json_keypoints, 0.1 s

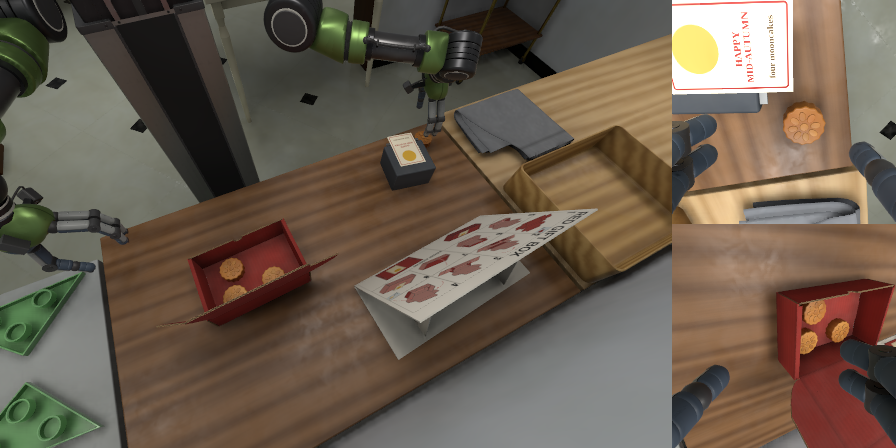R 331 -230 213, 18 47 -86, -10 88 46, 77, tips 0 -48 145, 12 47 146, -12 46 147. L 243 583 136, 3 6 -100, -95 32 -1, 93, tips 0 55 146, 12 -54 146, -12 -55 147. Base. Camera 710 39 736, -40 24 -88, 46 89 3
{"right": {"points": [308.5, -286.6, 316.1, 335.5, -272.9, 190.3, 325.7, -187.5, 234.8], "thumb": [0.0, -47.5, 145.5], "index": [11.5, 46.7, 146.3], "middle": [-11.5, 46.1, 146.6]}, "left": {"points": [239.8, 575.5, 255.7, 189.9, 600.8, 135.5, 296.6, 564.6, 136.5], "thumb": [0.0, 55.4, 145.7], "index": [11.5, -54.3, 146.4], "middle": [-11.5, -54.5, 146.8]}, "base": [0.0, 0.0, 0.000]}

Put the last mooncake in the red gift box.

{"right": {"points": [308.5, -286.3, 316.1, 335.6, -272.9, 190.2, 325.7, -187.0, 234.8], "thumb": [0.0, -47.7, 145.3], "index": [11.5, 46.3, 146.3], "middle": [-11.5, 46.8, 146.6]}, "left": {"points": [227.5, 610.2, 211.8, 173.7, 629.1, 92.0, 284.9, 607.8, 92.2], "thumb": [0.0, 55.6, 145.7], "index": [11.5, -54.8, 146.5], "middle": [-11.5, -55.0, 146.8]}, "base": [0.1, 0.0, 0.000]}
